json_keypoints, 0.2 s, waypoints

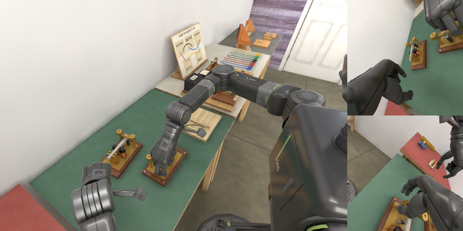R 412 -30 103, 0 0 -100, 23 97 0, 32, tips 15 22 125, 23 69 125, 6 69 125, -10 40 66, -21 39 59. L 571 129 162, 33 2 -94, -45 88 -14, 25, tips 15 -19 124, 15 -74 125, 6 -44 75, -10 -40 66, -21 -39 60. Base. Camera 268 327 713, 23 -71 -66, -95 -32 0
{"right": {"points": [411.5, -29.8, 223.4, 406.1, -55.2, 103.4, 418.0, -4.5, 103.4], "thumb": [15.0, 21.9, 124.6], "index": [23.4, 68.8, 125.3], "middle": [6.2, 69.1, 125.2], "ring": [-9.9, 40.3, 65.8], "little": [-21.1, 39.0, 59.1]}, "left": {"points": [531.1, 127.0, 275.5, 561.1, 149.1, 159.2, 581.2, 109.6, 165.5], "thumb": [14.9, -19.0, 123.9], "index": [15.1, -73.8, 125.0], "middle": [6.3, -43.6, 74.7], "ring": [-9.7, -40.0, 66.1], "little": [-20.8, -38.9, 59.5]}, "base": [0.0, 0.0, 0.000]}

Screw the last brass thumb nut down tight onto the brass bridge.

{"right": {"points": [406.3, -54.7, 223.8, 401.0, -77.4, 103.9, 411.8, -32.2, 103.8], "thumb": [19.0, 26.9, 123.6], "index": [23.6, 68.0, 125.5], "middle": [6.2, 69.3, 125.3], "ring": [-9.9, 40.4, 65.0], "little": [-20.8, 38.9, 59.1]}, "left": {"points": [530.1, 128.3, 275.7, 560.0, 150.4, 159.4, 580.1, 110.8, 165.7], "thumb": [14.8, -18.8, 123.9], "index": [15.0, -73.9, 125.0], "middle": [6.5, -43.2, 73.9], "ring": [-9.8, -40.1, 65.9], "little": [-20.6, -38.8, 59.6]}, "base": [-0.3, 0.4, 0.001]}
